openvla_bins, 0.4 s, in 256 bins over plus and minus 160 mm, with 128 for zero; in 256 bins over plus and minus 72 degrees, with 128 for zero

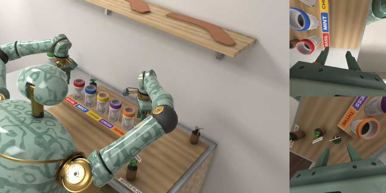R -19 105 1284, -15 84 53, -20 -55 81, 55. L -414 -67 1415, -15 84 53, -74 26 -62, 54. Base. Camera 929, 15 -84 -52

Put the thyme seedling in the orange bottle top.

128 137 131 129 120 123 128 128 128 128 128 128 128 126 128 128 128
